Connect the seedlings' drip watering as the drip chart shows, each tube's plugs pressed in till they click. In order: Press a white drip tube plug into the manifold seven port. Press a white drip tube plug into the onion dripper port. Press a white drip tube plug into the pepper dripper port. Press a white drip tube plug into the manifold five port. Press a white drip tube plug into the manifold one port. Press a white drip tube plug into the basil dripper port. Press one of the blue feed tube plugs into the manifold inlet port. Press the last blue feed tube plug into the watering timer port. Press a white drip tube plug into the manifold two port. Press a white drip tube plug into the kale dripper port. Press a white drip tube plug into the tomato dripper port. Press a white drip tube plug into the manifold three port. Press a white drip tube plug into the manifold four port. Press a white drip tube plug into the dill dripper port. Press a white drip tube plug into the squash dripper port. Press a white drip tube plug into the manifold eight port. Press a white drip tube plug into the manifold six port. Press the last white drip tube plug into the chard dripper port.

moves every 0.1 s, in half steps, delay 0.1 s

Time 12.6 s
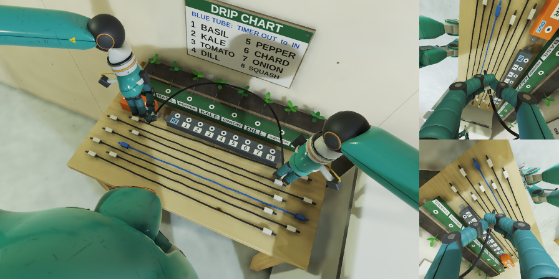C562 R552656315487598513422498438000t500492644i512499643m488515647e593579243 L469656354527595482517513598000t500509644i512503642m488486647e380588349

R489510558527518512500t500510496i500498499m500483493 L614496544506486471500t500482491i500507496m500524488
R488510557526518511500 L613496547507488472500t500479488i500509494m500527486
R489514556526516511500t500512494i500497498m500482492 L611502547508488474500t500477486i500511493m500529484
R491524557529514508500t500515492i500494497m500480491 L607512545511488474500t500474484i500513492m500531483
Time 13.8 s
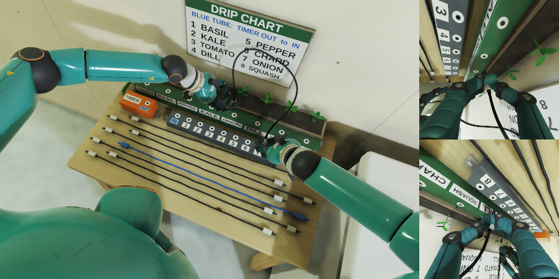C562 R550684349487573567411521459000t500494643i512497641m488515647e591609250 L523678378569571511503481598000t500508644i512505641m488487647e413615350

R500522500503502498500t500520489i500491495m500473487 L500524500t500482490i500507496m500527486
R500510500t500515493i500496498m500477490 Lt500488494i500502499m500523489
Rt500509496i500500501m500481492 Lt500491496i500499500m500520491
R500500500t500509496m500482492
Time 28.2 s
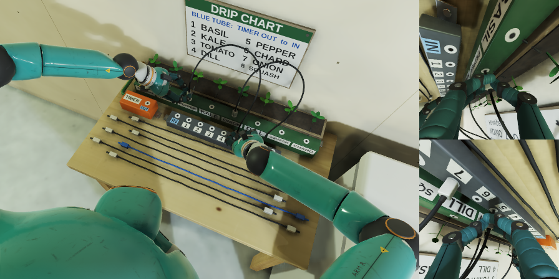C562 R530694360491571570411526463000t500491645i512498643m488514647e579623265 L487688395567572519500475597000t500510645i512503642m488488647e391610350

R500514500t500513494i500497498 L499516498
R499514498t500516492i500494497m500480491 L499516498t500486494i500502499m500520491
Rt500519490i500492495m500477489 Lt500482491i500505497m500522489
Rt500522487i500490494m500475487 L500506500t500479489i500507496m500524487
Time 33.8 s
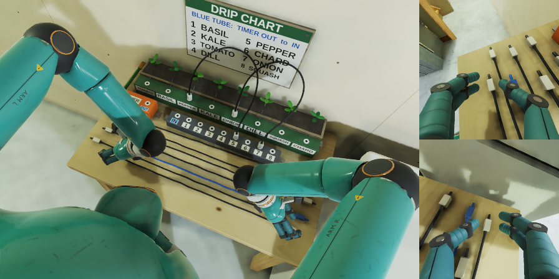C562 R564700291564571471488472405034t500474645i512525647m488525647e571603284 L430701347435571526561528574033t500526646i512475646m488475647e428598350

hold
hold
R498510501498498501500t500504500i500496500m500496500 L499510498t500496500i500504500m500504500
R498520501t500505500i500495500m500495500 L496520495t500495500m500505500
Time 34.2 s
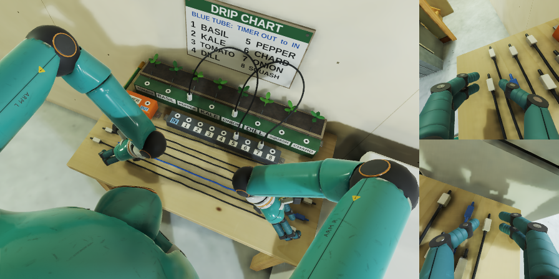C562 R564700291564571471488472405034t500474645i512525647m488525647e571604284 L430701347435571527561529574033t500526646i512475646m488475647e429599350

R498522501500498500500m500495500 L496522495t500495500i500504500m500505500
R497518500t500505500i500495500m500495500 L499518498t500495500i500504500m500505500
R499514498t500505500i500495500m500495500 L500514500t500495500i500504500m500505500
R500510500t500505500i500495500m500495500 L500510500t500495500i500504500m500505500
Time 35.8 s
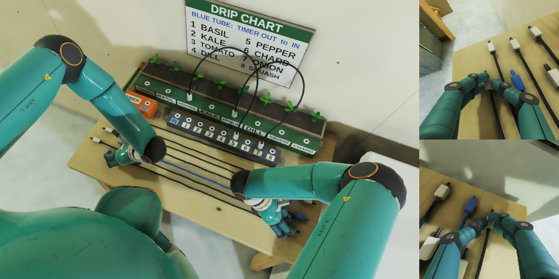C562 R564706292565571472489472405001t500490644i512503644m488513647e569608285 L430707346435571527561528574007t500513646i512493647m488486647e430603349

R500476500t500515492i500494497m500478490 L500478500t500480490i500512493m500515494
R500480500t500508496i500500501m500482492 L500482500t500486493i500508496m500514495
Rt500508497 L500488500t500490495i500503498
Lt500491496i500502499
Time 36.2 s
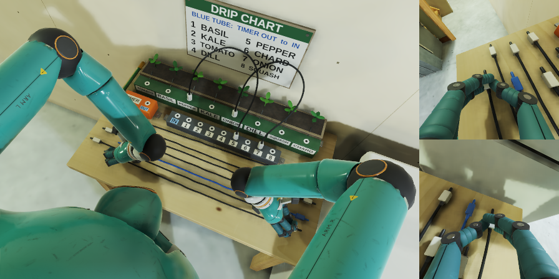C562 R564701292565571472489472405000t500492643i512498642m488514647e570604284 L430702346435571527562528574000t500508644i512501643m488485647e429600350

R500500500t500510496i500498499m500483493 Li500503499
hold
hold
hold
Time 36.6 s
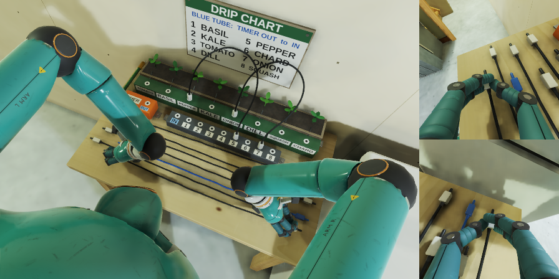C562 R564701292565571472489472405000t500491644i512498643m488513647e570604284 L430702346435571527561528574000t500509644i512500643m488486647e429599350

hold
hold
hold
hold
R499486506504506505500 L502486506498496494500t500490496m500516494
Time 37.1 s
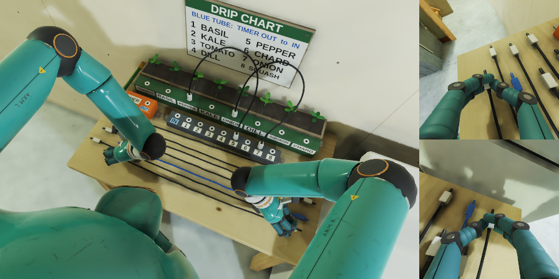C562 R564701292565571472489472405000t500491644i512498643m488513647e570604284 L430702346435571527561528574000t500509644i512500643m488486647e429599350

R500470513507512510500 L504470515495490486500e470456510
R498446524515522516500 L506444525492484476500
R494430529521530524500 L509428531490478467500
R489418536526536528500t500512494i500497498m500481492 L511416534488472461500
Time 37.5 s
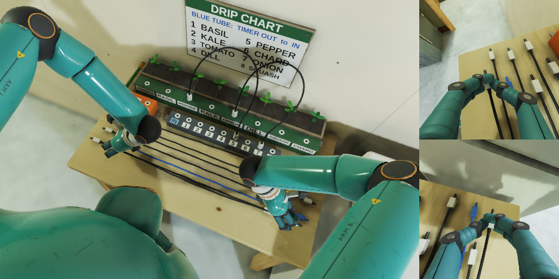C562 R563693295554579471480478404000t500491644i512498643m488513647e574598281 L432693349443580518558524578000t500509644i512501643m488486647e422591352

R482418536526538528500e537432447 L510416533487470460500
R472418539526538528500t500511495i500498499m500482492e528440451 L510418530486472458500
R460422540527538530500e523452455 L509422526486472458500t500489495m500516493
R452430539527540530500 L508428521487472460500
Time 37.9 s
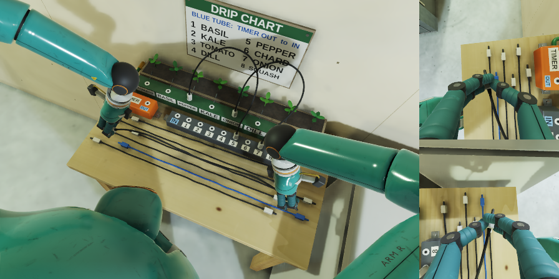C562 R557675303529593477458491410000t500491644i512498642m488513647e583583270 L435676356467595500546516587000t500509644i512501643m488486647e398575351

R443436541526540531500t500514494i500496498m500480491 L510436517487472460500
R433440543527538530500t500511495i500498499m500482492 L511442514487472460500
R424448545527538530500 L511450514487470460500
R417460550526536528500t500514494i500496498m500479491e497490500 L513458518487472460500
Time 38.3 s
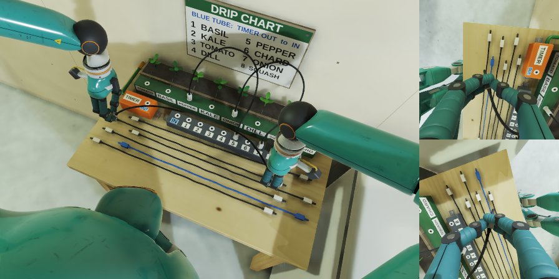C562 R544662313503600493435497424000t500491644i512498643m488513647e586577262 L438662359498599486531514594000t500509644i512501643m488486647e378570345

R415470557526532525500t500512494i500497498m500481491e491494512 L518466524491476462500
R413484568527526522500t500515493i500495497m500478490e483504530 L526478541496480465500i500504499
R414498575526522518500t500518490i500493495m500476488e476514548 L534488555499484468500
R414508585526520515500t500521488i500491494m500473486e467522560 L538496567501486472500
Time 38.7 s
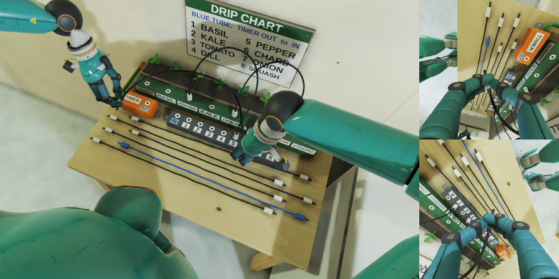C562 R523656328485598516419498441000t500491644i512497642m488513647e582577268 L444655367530594483518512598000t500509644i512501643m488486647e368573340

R413510591528518514500t500524486i500489494m500471485e460526563 L543496573504486472500
R413510591527518512500t500526484i500487493m500469483e453528563 L544496575507488472500
R415516589527516512500i500488493e448536564 L541502571507488472500t500487494i500505497m500518492
R421522587529516508500i500488493m500468483 L540510570508488474500t500484493i500507496m500521491
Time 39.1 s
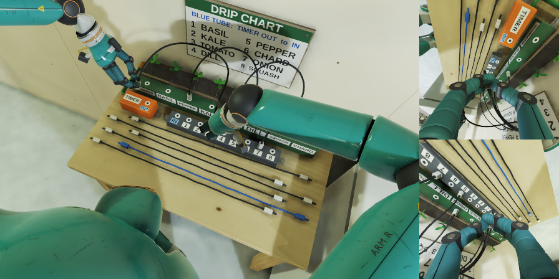C562 R506658346480592534413500451000t500492644i512496641m488513647e575582279 L453655381548587488512507599000t500509644i512501644m488486647e370577343

R429536586529514506500 L538524567512490476500t500481490i500509494m500523489
R447558580533508500500 L535546563519494478500t500478488i500511493m500525487
R466580571534504495500 L529572558524496482500t500476486i500513492m500528485
R480594560531502491500 L523588548528498487500t500474484i500514492m500530484
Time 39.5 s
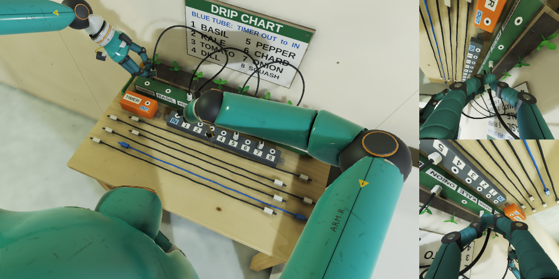C562 R493667365482582555409507459000t500492644i512495641m488513647e563593291 L462662395562578499506496600000t500508644i512503642m488486647e374587347

R487594550527500490500 L518590537527500490500i500514492
R496584531523500490500 L512582523521500492500m500530483
R499568516517500492500 L507568512515500494500i500513492
R502550506 L502546503510498497500t500476486i500511493m500529485
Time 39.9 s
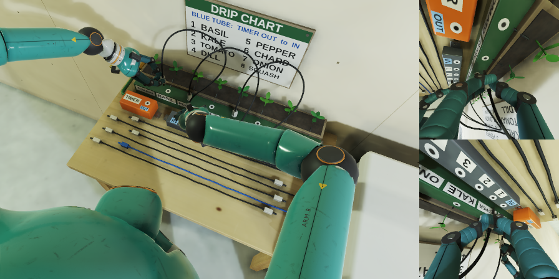C562 R490687375487571569410520462000t500492644i512495641m488513647e554615294 L466681403569572512505479598000t500508644i512504642m488486647e378605348

R503532500505500496500t500523487i500490494m500469483 L500528500t500482491i500507496m500525488
Rt500517491i500494496m500473486 L499512498502500499500t500488495i500503499m500521491
R502506499t500512495i500499499m500478490 L499506498t500491496i500501500m500518492
Rt500508496i500501500m500480491 L500500500t500490496
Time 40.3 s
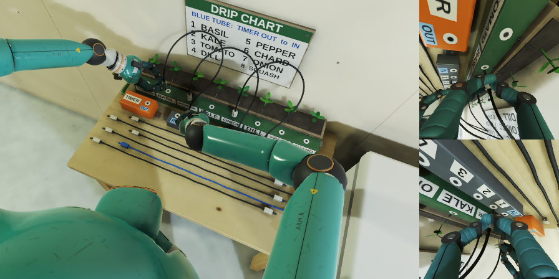C562 R490691375488570571410522463000t500492644i512496641m488513647e553619293 L466685403569571514504476597000t500509645i512503643m488486647e379608347

Rt500509496 Lt500489495
hold
hold
R498502504500500497500 L506502501504500502500
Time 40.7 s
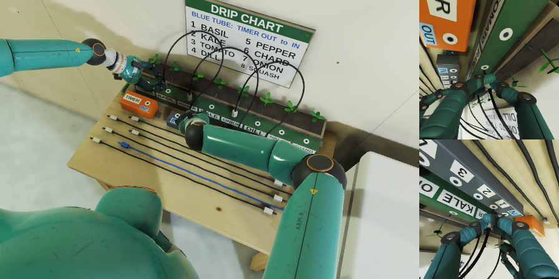C562 R490691375488570571410522463000t500490645i512497642m488513647e553619293 L466685403569571514504476597000t500510645i512503643m488487646e378608347

R496504508501500494500 L511504502508500504500
R496506508501500494500 L511506502508500504500
R498506504499500496500 L508508501505500504500
R500508503 L503510500502500503500
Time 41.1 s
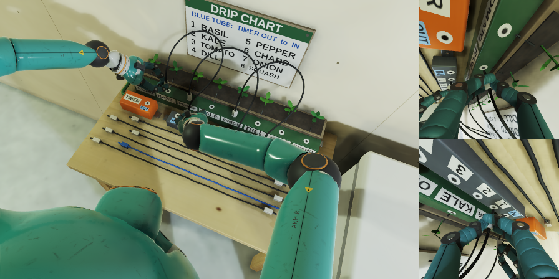C562 R490692376490570571411525463000t500490645i512497642m488513647e551619294 L468686403568571518504472596000t500510645i512503643m488487646e380607348

R500510500 L500510500
R499514498 L500514500
R500514500 L502514499
R500514500 L500514500
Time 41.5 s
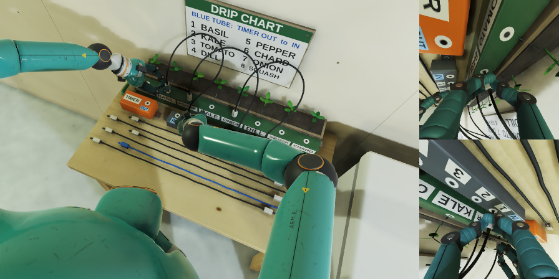C562 R490694376491570571411526463000t500490645i512497642m488513647e550621294 L468688403567572518505471596000t500510645i512503643m488487646e381608348

R502514499t500512495i500498499m500480491 L498516501t500487494i500503498m500518492
R502512499t500516493i500495498m500478490 Lt500483492i500506497m500520491
Rt500519491i500493497m500476488 Lt500480490i500508495m500523489
R500506500t500522488i500491495m500474486 Lt500477487i500510493m500525487
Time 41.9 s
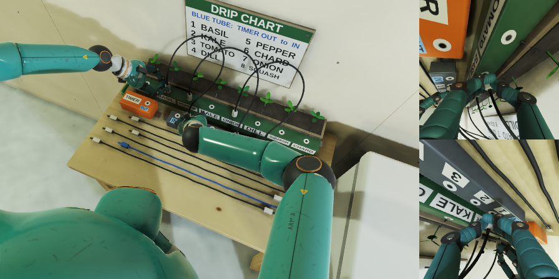C562 R490695376491570571411526463000t500490645i512496642m488512647e549622294 L468690403567572518505471596000t500510645i512503643m488487646e382610348

Rt500525486i500490494m500471485 Lt500475485i500512492m500527486
Rt500527484i500488493m500469483 L499506498t500472483i500513491m500529484
R500510500i500489493 L500510497
R498514501 L500514497i500512492m500530484
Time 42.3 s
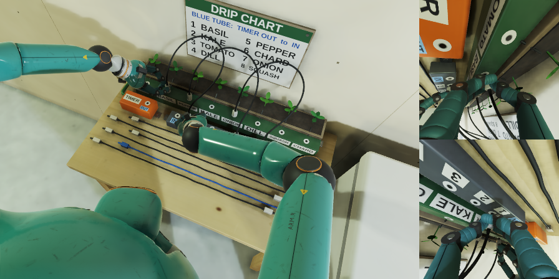C562 R490695376491570571411526463000t500491644i512494641m488512646e549622294 L468690403567572518505471596000t500509645i512505641m488487646e382610348

R498518501 L500518497t500473484
R498522501 L502524499
R500526500 L502528499
R500528500e491508502 L500530497
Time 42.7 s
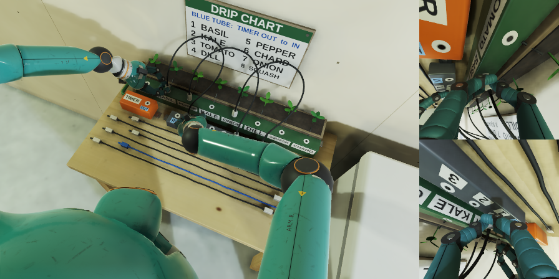C562 R490697376491569571411526463000t500491644i512494641m488512646e548624294 L468691403567571519504471596000t500508645i512505641m488487646e382612348

R500524500t500529481m500472486 L502522499t500471481m500526488
hold
hold
R500514500t500522488i500492495m500478491 L500516497t500478487i500509495m500521492
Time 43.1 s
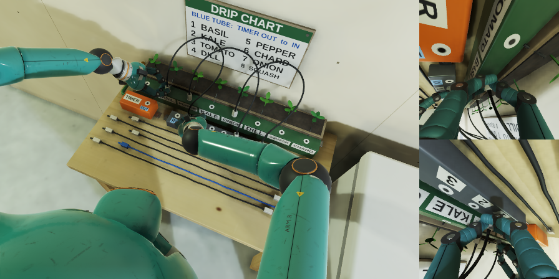C562 R490697377491569572411526463000t500491644i512494641m488512646e548623294 L468692403568571519504471595000t500508644i512505641m488487646e382612347

R500508500t500508497i500497499m500492498 L500508497t500492497i500503499m500508498
R500502500t500499500i500501500m500501500 L502502499t500501500i500499500m500499500
R500498500t500498500i500502500m500502500 L502498499t500502500i500498500m500498500
R501496502t500497500i500504500m500503500 L502496499t500503500i500497500m500497500
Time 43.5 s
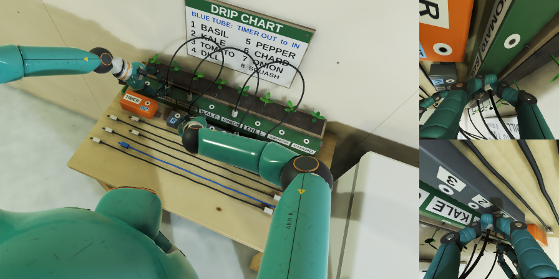C562 R490697376490570571411525463000t500489645i512495641m488514647e548623294 L468691403567572518505472596000t500510645i512504642m488485647e382611348

R501490502t500497499i500505500m500503499 L502490499t500503500i500495500m500496500
R501486494t500488500i500519503m500511499 L498484497t500512500i500481503m500488499
R502484489t500487501i500521504m500512499 L490482497t500513501i500479504m500489500
R501484482497498500500i500523505m500509500 L485476496500500503500i500478504m500493500
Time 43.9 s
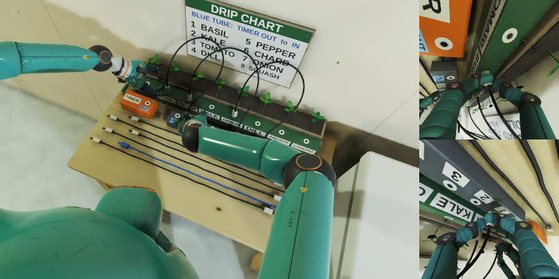C562 R490695376491570571411526463013t500482644i512505642m488520646e549621294 L468689403567572518505471596013t500517645i512495643m488479646e381609348

R504480475495496496500i500515503m500502500 L485466494499502506500i500485503m500499501
R510470460490494493500i500509502 L478444487501504512500t500503500
R519462446484492489500t500499500i500505501 L471428474500506517500m500501500e486402498
R533464435478486484500t500499500 L469430456499508526500i500498500e494386495
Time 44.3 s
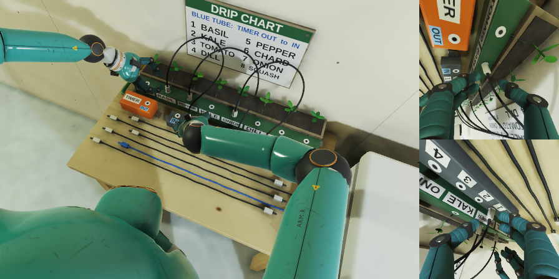C562 R492687367491575566414527457033t500475645i512523646m488525646e555612294 L462676400562577518510471595033t500526646i512476647m488475647e377593348

R547470429472482479500 L470446437499512536500
R559480425465478474500 L471466425499514541500
R565480426461476472500 L473470418501514544500
R566482425461476472500 L472476410501514547500e525424486
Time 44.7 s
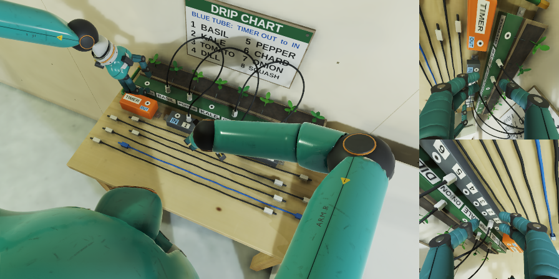C562 R502683353496587549425530441034t500474645i512525647m488525646e561598293 L456668387543589514524474594034t500526645i512475646m488475647e378576346

R567482427461476472500 L472476410501514547500e522444489
R567484427461476472500 L473478415499514546500e527456492
R569490428461476472500 L474488419499514546500e533474500
R575496433461478472500 L479502436502514546500e547488509
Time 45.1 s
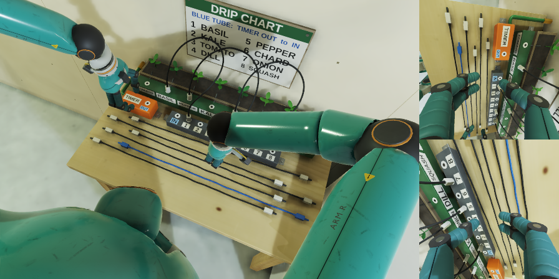C562 R516679337509597524443524422034t500474645i512525647m488525646e564583290 L449663369513598513540482590034t500526645i512475646m488475646e382562343

R583510435461478472500 L481526452501514544500
R593522440464478472500 L487546470500512543500
R598528444465478474500 L488560481500512543500
R599532442465478474500 L489568486501514542500
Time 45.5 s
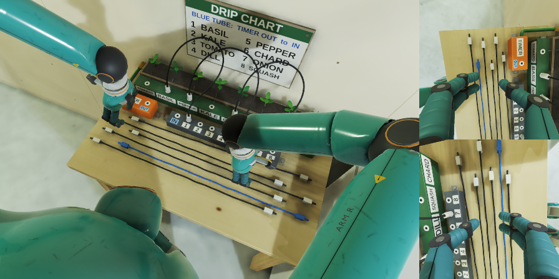C562 R535681322527596500461511409034t500474645i512525647m488525646e566579287 L444669360483597515552496585034t500526645i512475646m488475646e395561346

R599532442465478474500 L489570488501514542500
R597532442465478474500e503518500 L489570488501512542500
R595534443466478475500e498520504 L489570488503512540500e583580510
R589536448469480476500e506536501 L489568488503512538500e572586503
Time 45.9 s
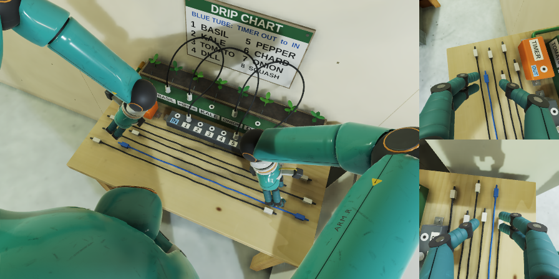C562 R559689308548586481478490403034t500474645i512525647m488525646e568583286 L440685357453586521560514579034t500526645i512475646m488475646e421577350

R579538453470482477500e510554497 L489568488502512536500
R556540468476484481500e501556504 L494560492502510529500
R531542481481488484500e490558510 L496554495501506522500e538574491
R510536493489492488500e490550507 L499542498501504514500e515562494
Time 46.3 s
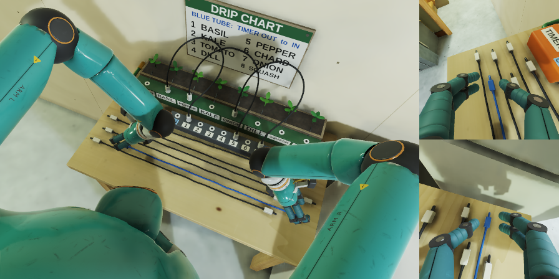C562 R572696301561575472486475404034t500474645i512525647m488525646e569591286 L439696356438574525561525575034t500526645i512475646m488475646e432589349

R500524497495494494500e494536502 L500528500500504507500e505542496
R499514498498496497500e497520500 L500512500500502503500e500520497
L499504498
hold
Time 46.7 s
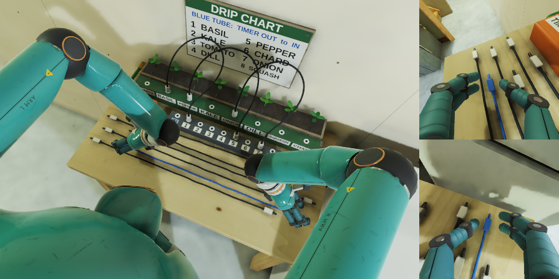C562 R572700300565570471489472405034t500474645i512525647m488525646e568599287 L438701356435571526561528574034t500526645i512475646m488475646e433599348

hold
hold
hold
R498510501t500504500i500495500m500496500 L500510503t500495500i500505500m500505500
R498520501 L501522504501502502500
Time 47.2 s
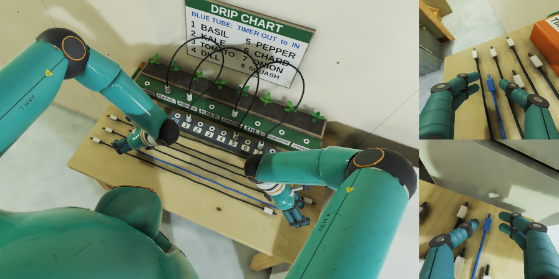C562 R572701300565571471489472405034t500474645i512525647m488525646e568599287 L438701356435571526561528574034t500526645i512475646m488475646e433599348

R498522501t500504500i500495500m500496500 L500524503t500495500
R500516500t500504500i500495500m500496500 L500518500t500495500i500505500m500505500
R500512500t500504500i500495500m500496500 L500512500t500495500i500505500m500505500
R500510500t500504500i500495500m500496500 L500510500t500495500m500505500
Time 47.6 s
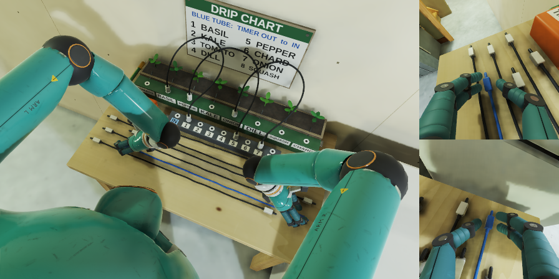C562 R572705300565571471489472405023t500479645i512519647m488520646e567603287 L438706356434570527561528574022t500520645i512481646m488481647e434603347

R500506500t500504500i500495500m500496500 L500508500t500495500i500505500m500505500
Rt500504500i500495500m500496500 Lt500495500i500505500m500505500
R500504500t500504500i500495500m500496500 L498506497t500495500m500505500
Rt500504500i500495500m500496500 L497506500t500495500i500505500m500505500
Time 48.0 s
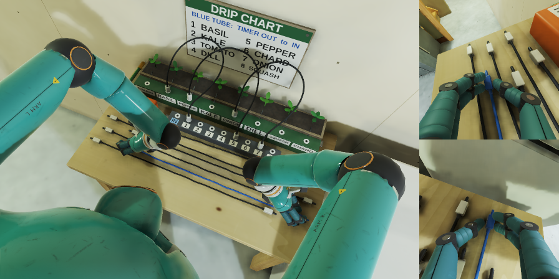C562 R572706300565571471489472405013t500484645i512513647m488516646e567604287 L439707356434570527561528574010t500514645i512487646m488486647e435604347

Rt500504500i500495500m500496500 Lt500501500i500505500m500501500
R500502497t500504501i500495500m500496500 Li500505500m500500499
Rt500499501i500495500m500501500 Li500505500
Rt500505498i500495498m500495498 L499502498t500501500i500502500m500501500
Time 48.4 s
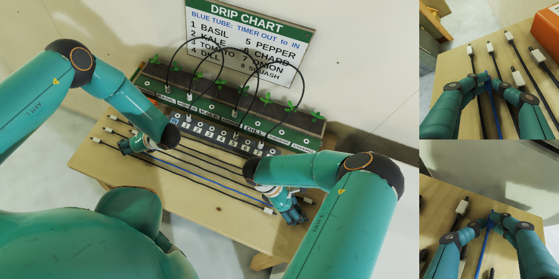C562 R572706300565571472489472405006t500487646i512508647m488513647e567604287 L438707356434570527561528574007t500513645i512492647m488486647e435604347

R500500500t500517490i500487493m500485493 L500500497t500488495i500508496m500510496
R498496501t500528483i500480488m500476489 L502496499t500476488i500517491m500519492
R498486501t500530481i500479488m500475487 L503486500t500469481i500524486m500526487
R498476501t500524486i500486492m500475488 L503478500t500474484i500516491m500525487
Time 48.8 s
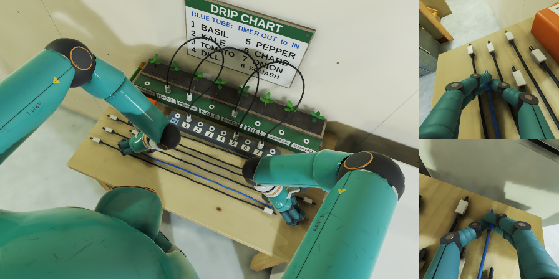C562 R572705300565571471489471405000t500492643i512498642m488514647e567604287 L439706356434570527561529574000t500509644i512500643m488487647e435604347

R500476500t500517491i500493496m500477489 L500478500t500483490i500507496m500523489
R500482500t500510495i500498499m500481492 L499482498t500489496i500502500m500519492
R500490500t500507497i500500501m500484493 L500488500t500493497i500500501m500517493
Rt500508497 Lt500492497
